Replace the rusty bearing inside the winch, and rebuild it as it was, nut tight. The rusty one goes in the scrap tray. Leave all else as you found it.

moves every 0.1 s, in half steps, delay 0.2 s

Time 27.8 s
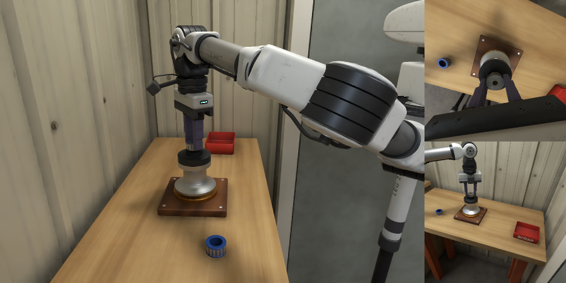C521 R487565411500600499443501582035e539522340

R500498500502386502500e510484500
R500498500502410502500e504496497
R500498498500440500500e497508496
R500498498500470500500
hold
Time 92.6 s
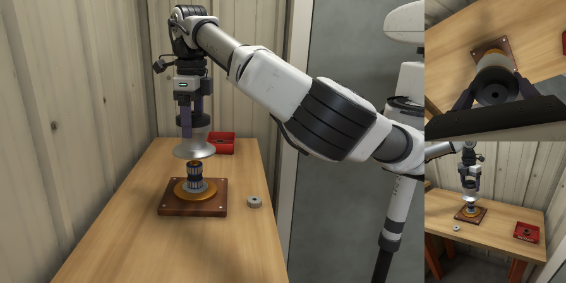C521 R487557412500600500525500597079e536527342

R502540500
R502536500
R500532500e505500493
R500526500e509488494
R502520500e506492497
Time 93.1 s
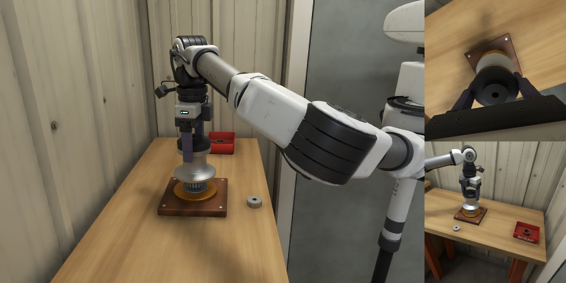C521 R487571412500600500525500597079e535533338

R502522500e501506496
R500522500e499508496
R500516500
R500504500
R500500500
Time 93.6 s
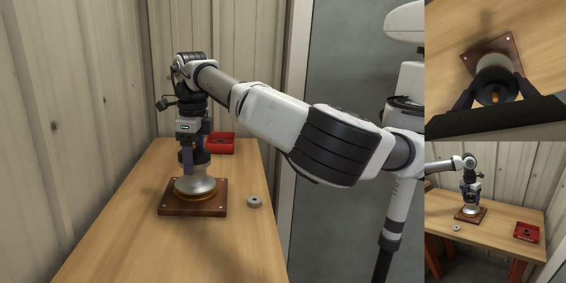C521 R487578412500600500525500597079e536534337

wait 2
R500504500500500500516
R500502500
hold
R500500500
R500498500
R500494500
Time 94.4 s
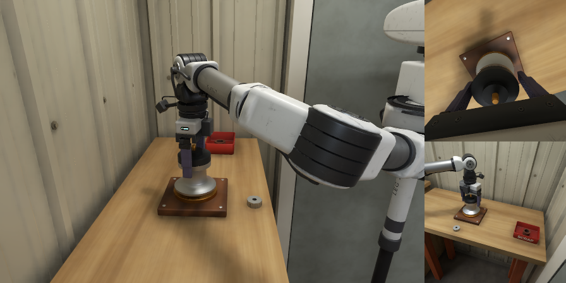C521 R487578412500600500525500597095e536534337

R500482500
R502466500
R508442499500496500500
R516428497500488500500
R534448494500476500500
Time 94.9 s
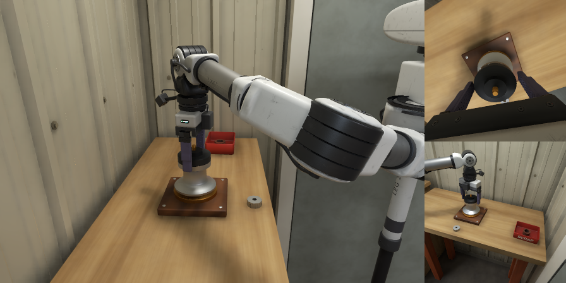C521 R487573412500600500525500597095e536532337

R553486489500462500500
R569528486500450500500
R579554485500442498500
R584568482500440498500
R584572482500438498500e543522452
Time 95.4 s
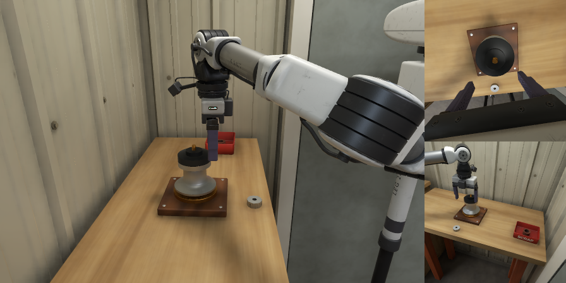C521 R502570408500600500487500599095e546525331

R582570482500440500500e533540456
R575566485500446500500e532528464
R553560489500462498500
R529552493500478498500
R510536496
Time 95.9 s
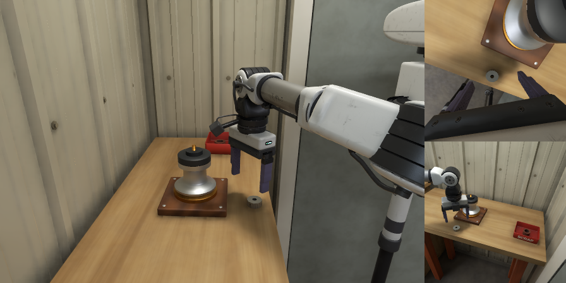C521 R521586404499600500443500582095e555530321

R502520500
hold
hold
hold
hold
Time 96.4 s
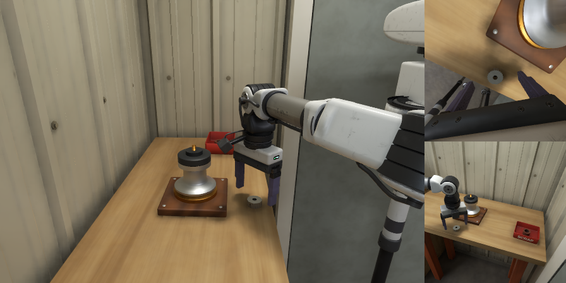C521 R523593404500600499438501579095e556531320

R500508500500500500460
R498518498500500500460
R498522498500500500460
R500522500
R500518500500500500470
R500512500
hold
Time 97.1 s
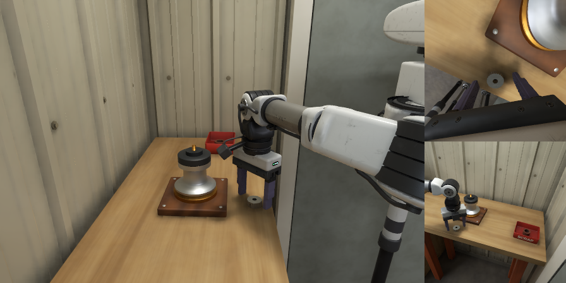C521 R523598404500600499438501579059e555533320

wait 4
R500500500500500500460
R500500500500500500460
R500500500500500500460
R500500500500500500460
R500500500500500500490
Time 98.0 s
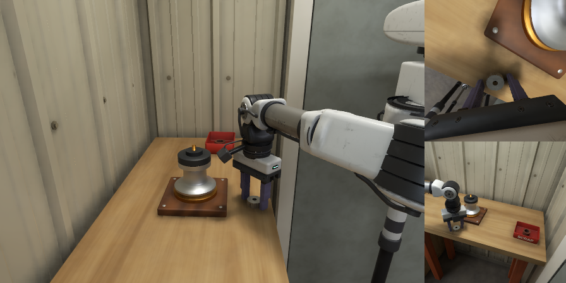C521 R523599404500600499438501579044e555533320

R500500500500500500490
R500492500500500500490
R500480500
R500456500
R500430500
R492412503500492500500e509466507
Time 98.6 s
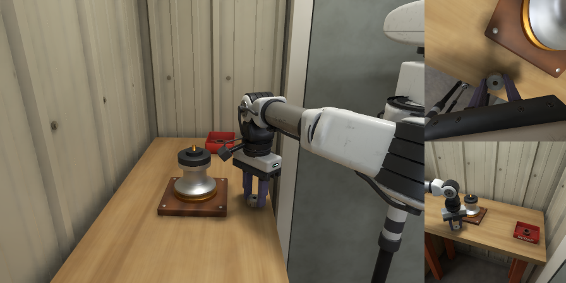C521 R523596404500600500438500579035e556531320

R481404505502480500500e500468514
R463410508500464500500e481482521
R441422512500448500500e471476533
R424436517500434500500e460478541
R416446518500422500500e457478546
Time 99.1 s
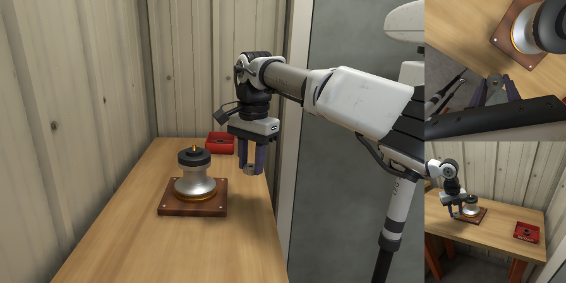C521 R517573405500600500424500565035e554524325

R412456519500418500500e466468550
R412460517500420502500e466472550
R421464515500430502500e461492545
R439474512500444502500e472494535
R459494509500462502500
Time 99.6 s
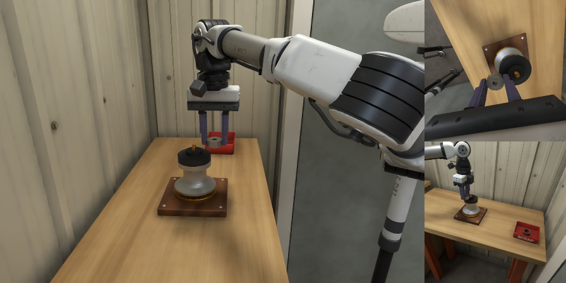C521 R495560410501600500400501500035e543518338

R478514504500480502500
R490524502500492500500
R498520498
R500510500
hold
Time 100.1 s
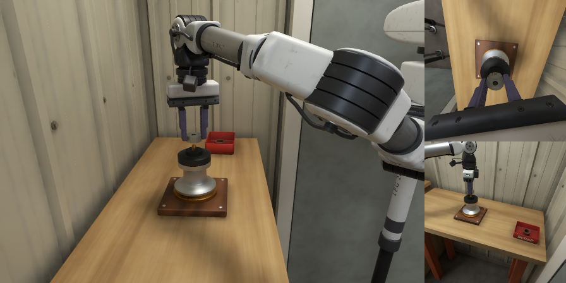C521 R487560411500600500403500475035e541518341

hold
R502502500
R502506500
R500508500
R500508500
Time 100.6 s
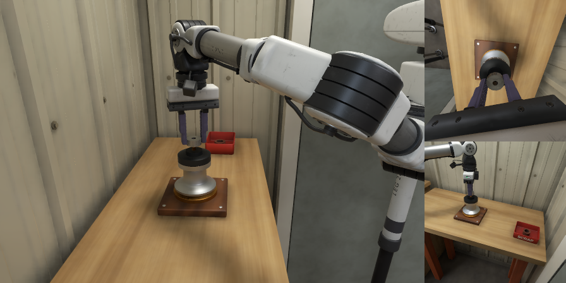C521 R487563411500600500403500475035e541519340

R500510500
R500508500
R500506500
hold
hold
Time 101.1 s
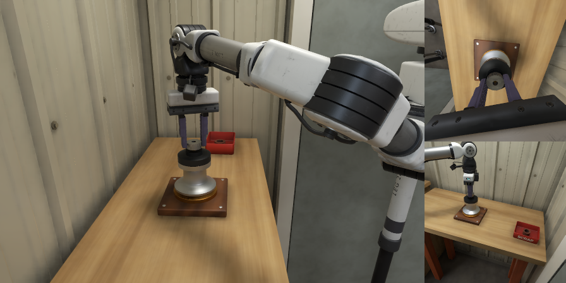C521 R487564411500600500403500475035e541520340

R500504500500524500500
R500504500500552500500
R500504500500582500500
R500504500500606502500
R502504500500618502500e479546495
R502504500498620502500
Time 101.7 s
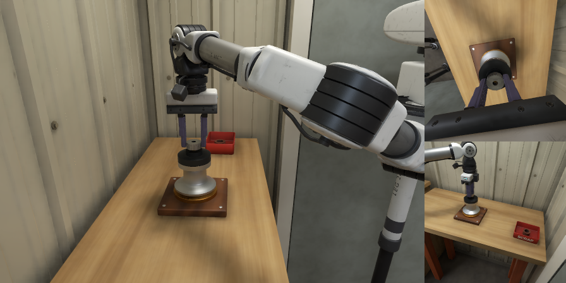C521 R487564411500600500400500509035e539523340

R502504500498622500500e488526500
R502504500500622500500e498508498
R502504500500622500500
R502504500498620500500e500500500
R502504500498620500500e502498500
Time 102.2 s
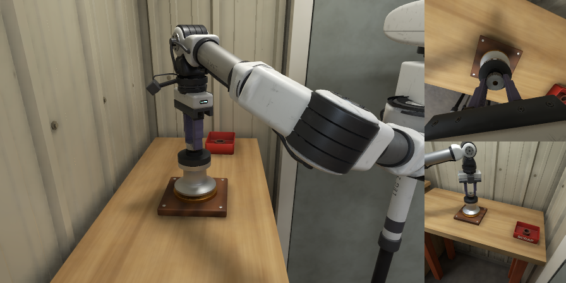C521 R487564412500600500473500596035e535531339

R502504500498622500500e504492499
R502504500498622500500
R502504500498620500500e502496500
R502502500498620500500
R502502500498622500500e500500500
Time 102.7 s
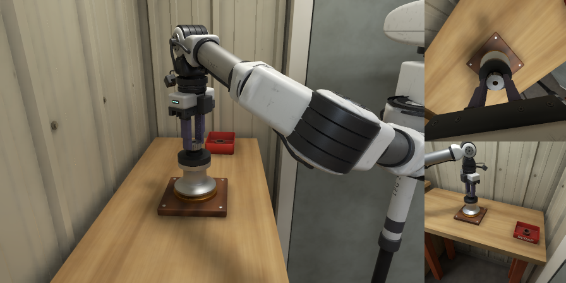C521 R487564412500600501566500575035e535531339

R502502500498622500500e500498500
R502502500498620502500e500500500
R502502500498620502500e502498500
R502502500498620502500
R500502500498620500500e502500498
